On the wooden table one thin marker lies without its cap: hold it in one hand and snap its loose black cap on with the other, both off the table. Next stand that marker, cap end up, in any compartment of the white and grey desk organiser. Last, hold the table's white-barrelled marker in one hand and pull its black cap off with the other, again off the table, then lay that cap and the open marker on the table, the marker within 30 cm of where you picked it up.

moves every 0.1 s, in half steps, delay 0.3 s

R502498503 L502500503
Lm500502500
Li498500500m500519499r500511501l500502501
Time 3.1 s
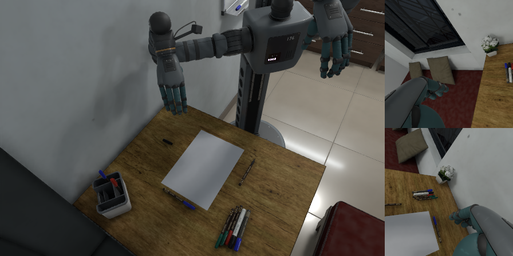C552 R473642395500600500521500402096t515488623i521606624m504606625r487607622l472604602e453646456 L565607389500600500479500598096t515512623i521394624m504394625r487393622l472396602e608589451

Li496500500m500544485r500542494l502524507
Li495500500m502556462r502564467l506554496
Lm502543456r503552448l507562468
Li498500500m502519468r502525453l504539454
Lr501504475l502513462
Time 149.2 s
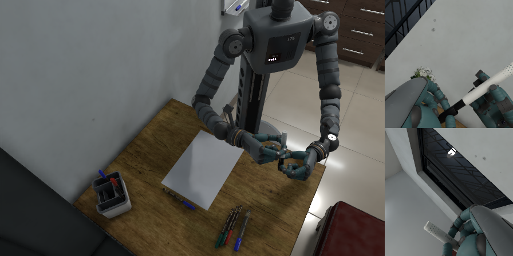C552 R552661358600493495493472404001t519535606i518558608m506545562r490543556l478542551e487699442 L548682353400506499500528596002t519466606i518442608m506455563r490457556l478458551e618692439

R501490504t501514493i503485490 L501508502t500487493i503515490
R502486506i503485491 L503512501
R500484507t501513493 L503514501t500488494i503514491
R500484507t502513494 L502512499e497492492
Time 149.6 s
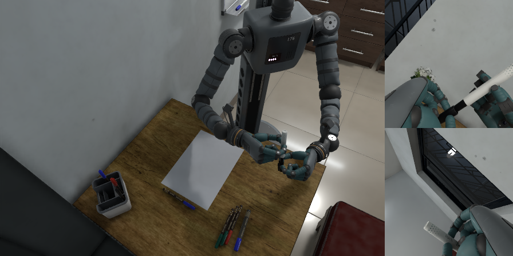C552 R552661359600493495493472404001t519535606i518558608m506545562r490543556l478542551e486698442 L548682353400506499500527596002t518466606i518442608m506455563r490457556l478458551e617692439

R502488506i502486491 L502508499e501490490
R503492505t502512494 Lt500489494
R502496503 L502500503
hold
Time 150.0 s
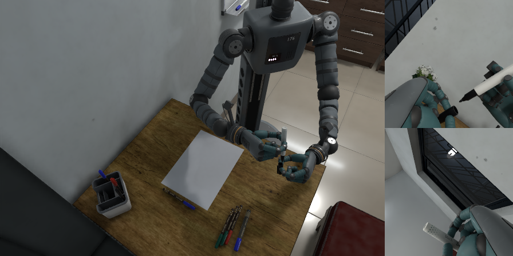C552 R552658359600493495493472404001t518535606i519558608m506545562r490543556l478542551e484697442 L548685352400506499500528596002t518466606i519442608m506455563r490457556l478458551e617692438

hold
R493496504 L515498504
R484494506499500503500 L527498504499502498500
R480498506500498507500 L532500505498502494500
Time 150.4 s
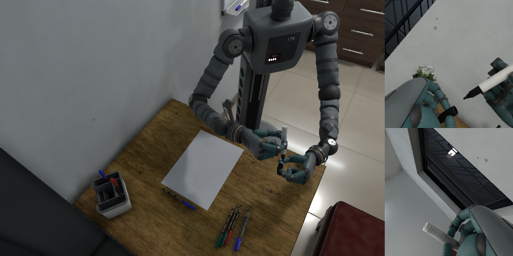C552 R552657360600493495493472404002t519535606i520558608m506545562r490543556l478542551e484696442 L548686352400506499500528596002t518466606i519442608m506455563r490457556l478458551e617692438

R477504506499498513500 L530502509496504491500
R479516504499498520500 L526506509493506483500
R482526502498498526500 L518510512492508477500
R487534499497498531500 L513514516491510472500
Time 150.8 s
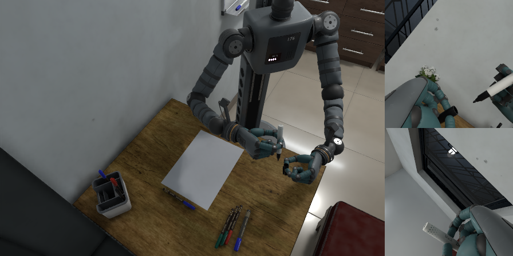C552 R547658360600500496496471404002t519535606i520558608m506545562r490543556l478542551e481695442 L555687353401512501504529596002t518466606i519442608m506455563r490457556l478458551e621691439

R489540498497498536500 L508516516491510468500t501489495
R490540499498496537500 L506516516491510468500
R490540499498496537500 L504518517491510468500
R490540499498496537500 L505518518491510468500
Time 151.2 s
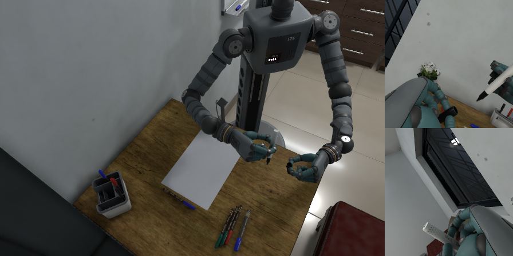C552 R544667360597525497505470405002t519535606i520558608m506545562r490543556l478542551e476690442 L557691355406534506518533593002t518466606i519442608m506455563r490457556l478458551e627688438

R490542499497498536500 L507518517491512468500
R492542498497498536500 L504518517489512469500
R492542498498496537500 L504518517488510467500
R492540498498496537500 L504518517489510466500e517472489
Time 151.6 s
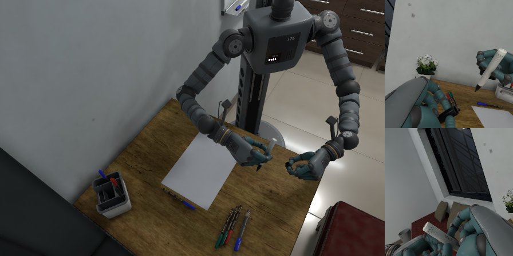C552 R541678359587550499516471406002t519535606i520558608m506545562r490543556l478542551e471684441 L559696359418556510534533588002t518466606i519442608m506455563r490457556l478458551e632684436

R493540500497498536500 L504518517491510468500e513470487
R493542500497498536500 L505518518491510468500
R493542500497496536500 L503518519491512468500
R493542500498496537500 L504520517491512468500
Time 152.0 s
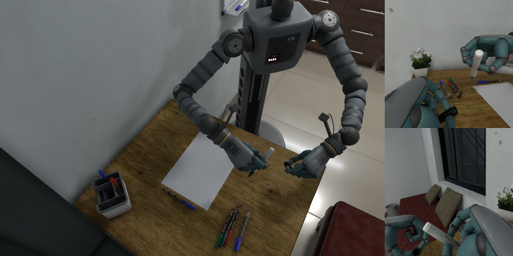C552 R538687358572570500525475406002t519535606i520558608m506545562r490543556l478542551e469679438 L560701361433574510547531583002t518466606i519442608m506455563r490457556l478458551e636678434

R493542500498498537500 L502520518489510469500
R493544500497498536500 L502520518489510469500
R494544499497496536500 L502520518491510468500
R494544499497496536500 L501520519491510468500
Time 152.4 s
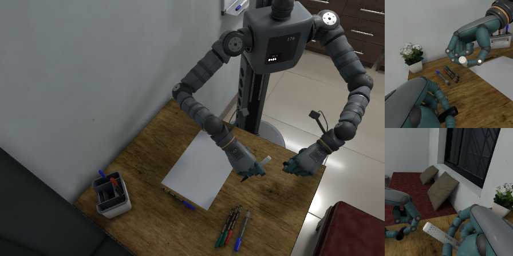C552 R535699357547588501534483407002t519535606i520558608m506545562r490543556l478542551e470676435 L562707365457590508562522576002t518466606i519442608m506455563r490457556l478458551e637674432

R494544499497498536500 L502520521491510468500
R494544499497498536500 L503520519492510469500
R496542501499498534500 L502522518490510471500
R496542501498498530500 L503526515492510474500
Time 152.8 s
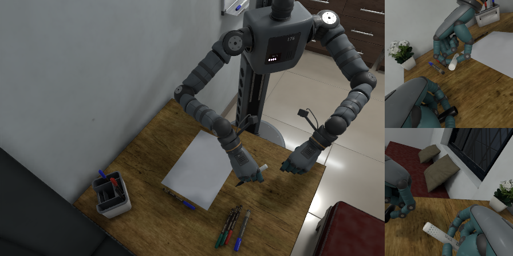C552 R533708357524597500539490408002t519535606i520558608m506545562r490543556l478542551e472677432 L563712368478598505570512570002t518466606i519442608m506455563r490457556l478458551e637669430

R496540501498498523500 L501526512494508480500
R497538502498498516500 L501526509497504488500
R499532503498498508500 L502526506497502492500
R502526503 L501524504
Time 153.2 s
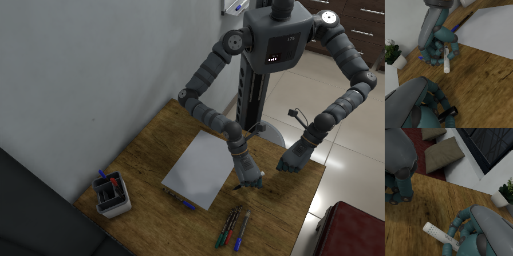C552 R530719356501600499542499409002t519535606i520558608m506545562r490543556l478542551e476679429 L564718371499600499577501564002t518466606i519442608m506455563r490457556l478458551e635668429

R501520502 L501520504
R501512502 L502514503
R502506503 L501508502e499496498
R502502503 L501502502e498496497
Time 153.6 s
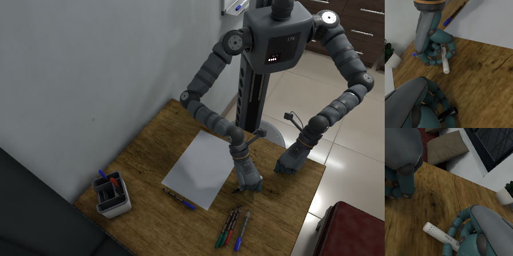C552 R530725356499600499543500410002t519535606i520558608m506545562r490543556l478542551e477681430 L564723371501600499577500564002t518466606i519442608m506455563r490457556l478458551e633670429

hold
hold
hold
hold
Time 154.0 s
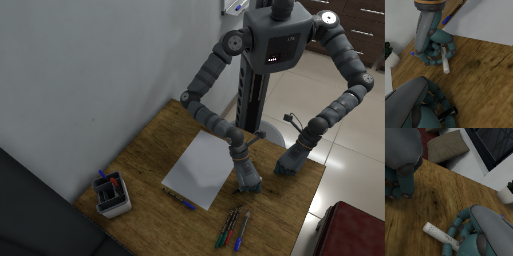C552 R530725356499600499543499410002t519535606i520558608m506545562r490543556l478542551e477681430 L564724371501600498577500564002t518466606i519442608m506455563r490457556l478458551e633670429

hold
L499502503
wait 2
R501500502t502510496i501490494 L502502503t501492497i502511493
Rt501503499i500496499 L502504503t500497499i500504498
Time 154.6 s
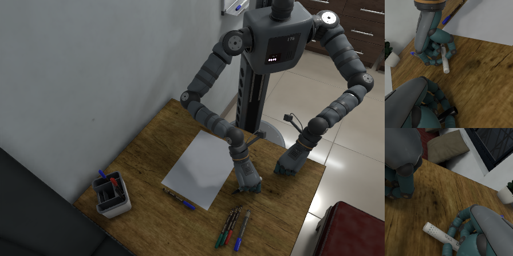C552 R530725356499600499543499410002t519535606i520558608m506545562r490543556l478542551e477681430 L564724371501600498577500564002t518466606i519442608m506455563r490457556l478458551e633670429

Rt500499500i500501500 Lt500501500i500499500
Rt500499500 Lt500501500
Rt500498500i500502499 Lt500502500i500499500
Rt500497501i500502499 Lt500503500i500498500
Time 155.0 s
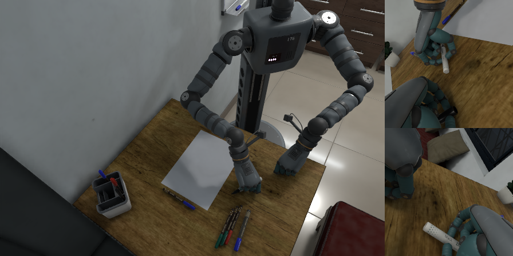C552 R530725356499600499543499410003t519533607i519559608m506545562r490543556l478542551e477681430 L564724371501600498577500564003t518467606i518441608m506455563r490457556l478458551e633670429

Rt500494500i500506500m500499502r500499501l500499501 Lt499506500i499493500m500501502r500501501l500501501
Rt499492500i499509500m500499506r500500503l500500503 Lt499510500i499488499m500501505r500501502
Rt498491500i498507500r500499504l500499504 Lt499506500i499492499m500502507r500502506l501502505
Rt498496500i498505500m500500506r500497505 Lm500501507r500501504l501501503
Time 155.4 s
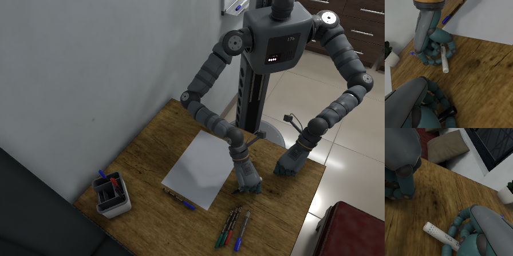C552 R530725356499600499543499410008t519531607i519562608m506545563r490543556l478542551e477681430 L564725371501600499577500564009t518470606i518438608m506455563r490457556l478458551e633670429

Rt499500500i498502500m500500506r500498506l501498505 Lt500499500m500500506r500501507l501501506
Rt500501500i499500500m500499506r500498506l501498505 Li500501500
R501496502t500503499i500497499m500499503r500500503l501499503 L501496502r500501504l500501504
R501490502t500505498i501494498m500500497r500501498l501500498 L499490503m500500501r500500502l500500502
